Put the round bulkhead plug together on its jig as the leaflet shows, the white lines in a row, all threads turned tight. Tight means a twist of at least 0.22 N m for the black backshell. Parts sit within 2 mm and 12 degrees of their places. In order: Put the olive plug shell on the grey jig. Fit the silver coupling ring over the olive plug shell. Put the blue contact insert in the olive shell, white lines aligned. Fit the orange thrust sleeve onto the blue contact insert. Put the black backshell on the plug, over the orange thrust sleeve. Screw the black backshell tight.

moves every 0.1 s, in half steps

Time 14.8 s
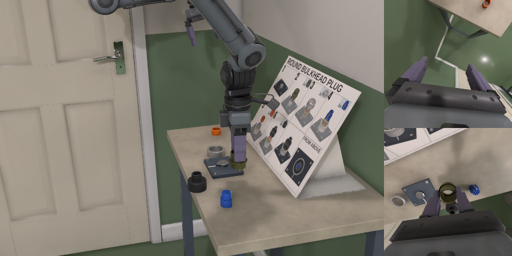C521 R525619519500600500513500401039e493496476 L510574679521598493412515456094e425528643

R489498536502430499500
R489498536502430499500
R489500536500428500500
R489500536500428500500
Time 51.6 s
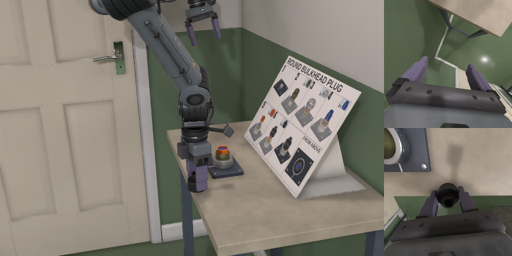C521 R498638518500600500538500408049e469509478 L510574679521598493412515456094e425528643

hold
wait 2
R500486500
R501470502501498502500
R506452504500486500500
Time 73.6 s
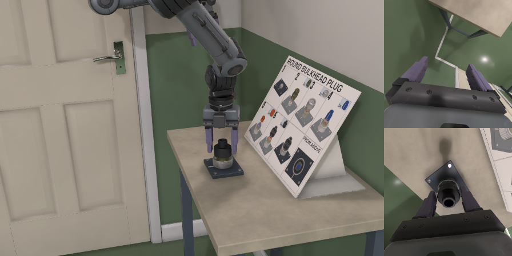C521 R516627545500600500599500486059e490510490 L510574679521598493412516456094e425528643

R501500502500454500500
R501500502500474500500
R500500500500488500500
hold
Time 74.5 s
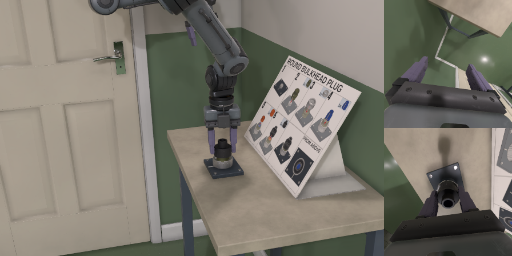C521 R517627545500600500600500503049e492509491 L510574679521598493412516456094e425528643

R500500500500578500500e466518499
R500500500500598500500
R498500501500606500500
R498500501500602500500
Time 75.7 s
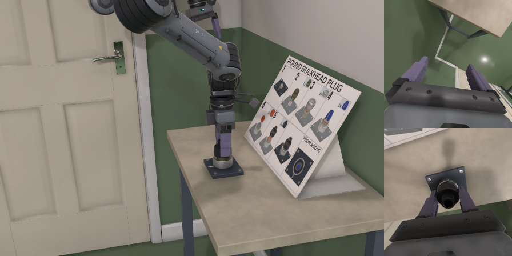C521 R517627545500600500506500400049e473519493 L511574679521598493412516456094e425528643

R499500503500604500500
R499500503502608499500e437524533
R499500503502608499500
R499500503502602499500
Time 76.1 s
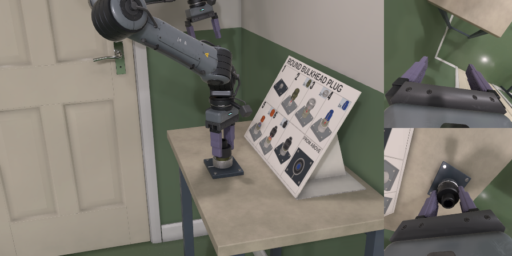C521 R517627545500600499431500428049e459524500 L510574679521598493412515456094e425528642

R499500503501576502500
R499500503501550502500
R499500503500538500500
R499500503502536499500e476508521
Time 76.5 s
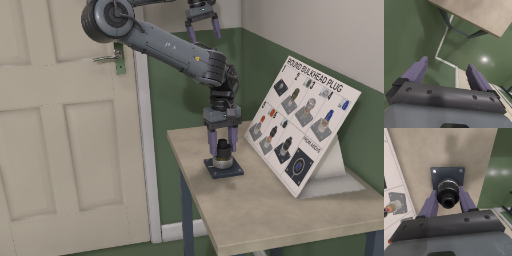C521 R517627545500600499406500466049e453526505 L510574679521598493412515456094e425528642

R499500503502534499500
R499500504500534500500
R499500504501536502500
R499500503503536501500
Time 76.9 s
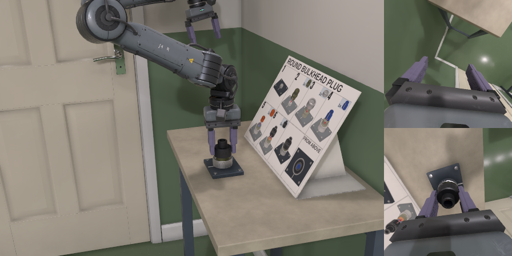C521 R516627545500600499400500493049e448528509 L510574679521598493412515456094e425528643

R499500503502534499500
R499500504500534500500
R501500504500536500500
R501500504500538500500
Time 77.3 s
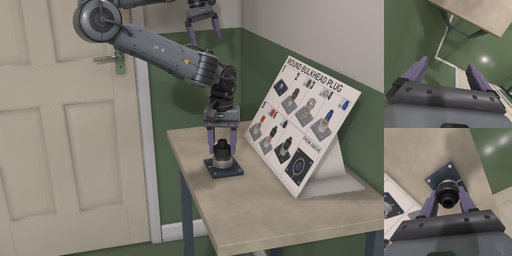C521 R516627545500600499402500520049e445528513 L510574679521598493412515456094e425528643

R501500504502548499500
R501500504502556499500
R499500504502542499500
R499500504500522500500
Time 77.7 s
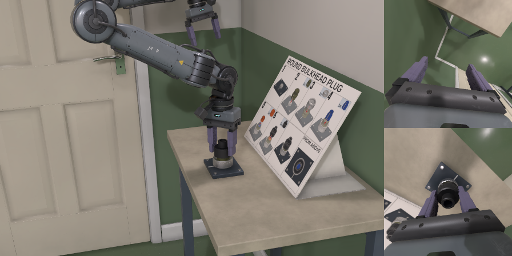C521 R516627545500600500415500553049e442529519 L510574679521598493412515456094e425528643

R501500502500512500500
R501500502502510499500
R501500502502510499500
R501500504500510500500
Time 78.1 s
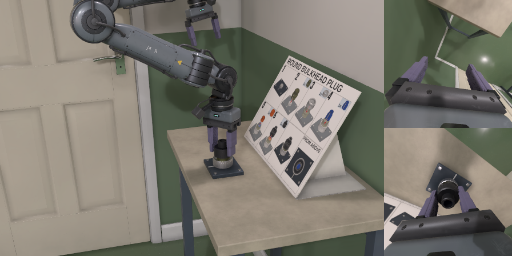C521 R516627545500600500421500561049e441529520 L510574679521598493412515456094e425528643

R501500504501512502500
R501500504502512499500
R499500503502510499500
R501500502502510499500
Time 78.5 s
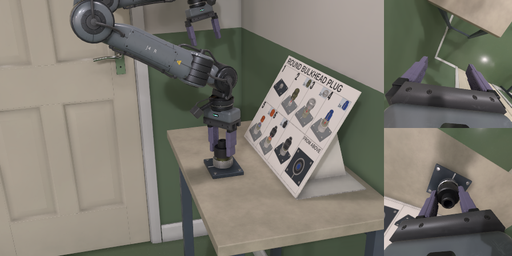C521 R516627545500600499426500567049e440529522 L510574679521598493412515456094e425528643

R501500504500512500500
R501500504500514500500
R501500504502520499500
R501500504502530499500
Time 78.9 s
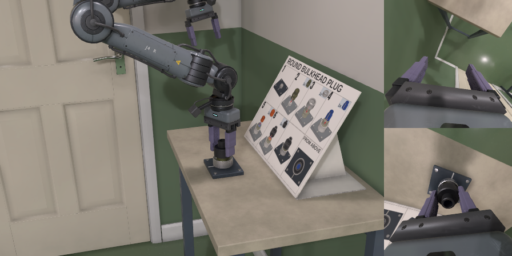C521 R516627545500600499434500575049e440529523 L510574679521598493412515456094e425528643

R501500504502534499500
R501500504502532499500
R501500502500498500500
hold
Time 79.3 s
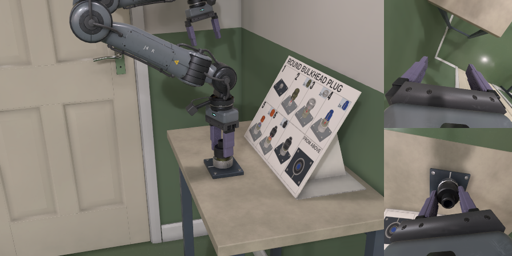C521 R516627545500600499445501584049e439529526 L510574679521598493412515456094e425528643

R500500500
hold
hold
R500500500500500500523
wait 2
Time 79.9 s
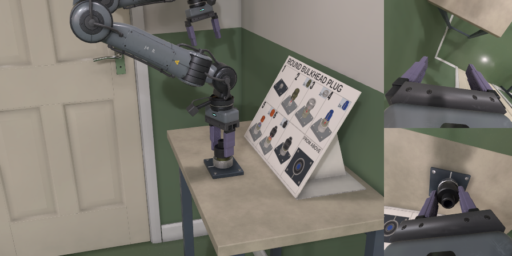C521 R516627545500600499444501583049e439529525 L510574679521598493412515456094e425528643

hold
hold
hold
hold
hold
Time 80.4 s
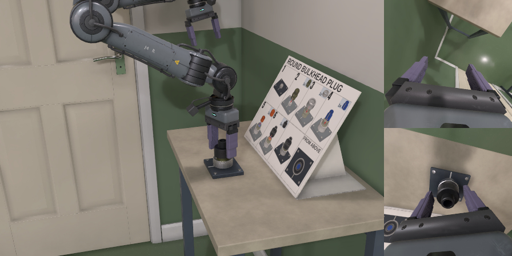C521 R516627545500600499444501583072e439529525 L510574679521598493412515456094e425528643

R500484500
R500466500
R497444499
R490428497501500496500
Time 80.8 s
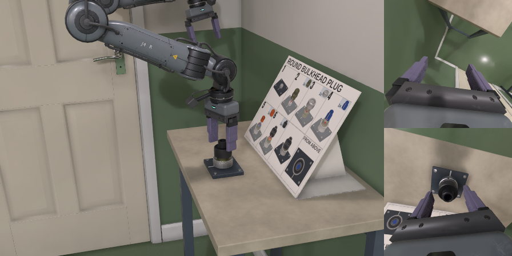C521 R516620545500600499444501583072e436529525 L510574679521598493412515456094e425528643

R456428490504500482500
R423438485508500468500
R414456484508500463500
R427468485507500466500
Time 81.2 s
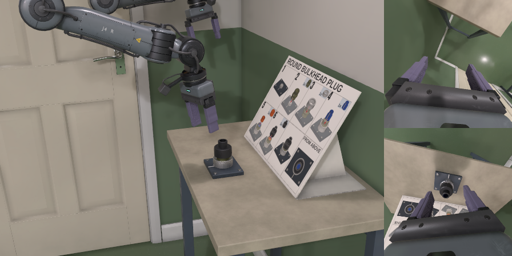C521 R503606542520598504445508583072e411518516 L510574679521598492412515456094e425528643

R448478491506500475500
R466488493503500484500
R484496497
R494498500501500497500
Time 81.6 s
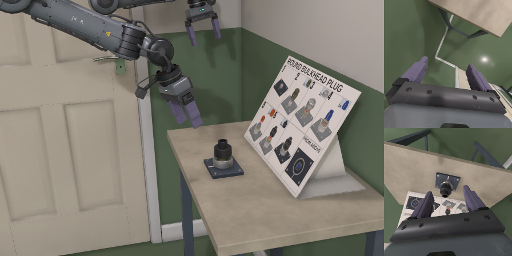C521 R494603540533594506446514583072e401509511 L510574679521598493412515456094e425528643

R500500500
hold
hold
hold
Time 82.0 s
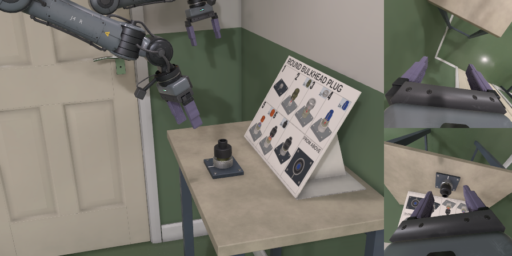C521 R494603540534594506446513583072e400509511 L510574679521598493412516456094e425528643

hold
hold
hold
hold
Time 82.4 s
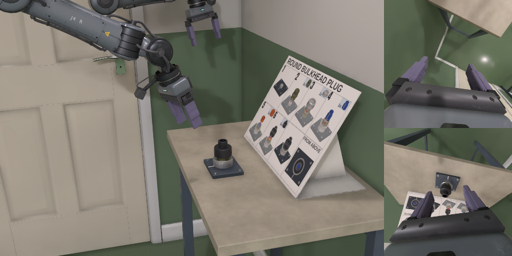C521 R494603540533594506446513583072e400509511 L510574679521598493412515456094e425528643

hold
hold
hold
hold
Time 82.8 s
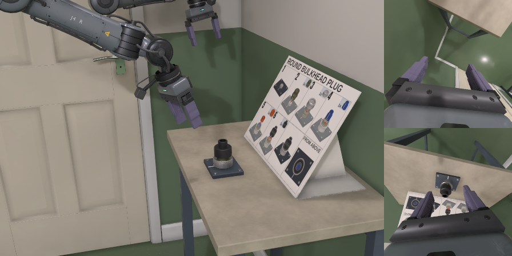C521 R494603540533594506446513583072e400509511 L510574679521598493412515456094e425528643

done
